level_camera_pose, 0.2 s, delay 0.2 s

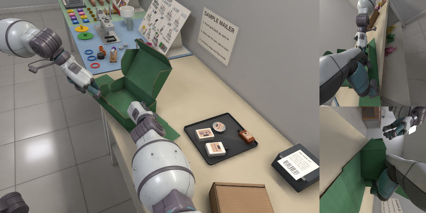R -6 652 674, 45 55 70, -77 -17 62, 0, tips 20 47 133, 28 65 135, 9 57 78. L -255 612 723, 18 95 25, -87 4 49, 26, tips 24 -26 133, 25 -90 135, 9 -54 92. Base. Camera 690, 4 68 74, 100 -6 0
R499663419545555570423483562000t500500500i500500500m500500500 L436653431518595525413504549026t500500500i500500500m500500500 B500500500

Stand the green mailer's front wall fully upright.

R499664419546552572423483561000t506517490i504484489m500499501 L437653431518595525413504549026
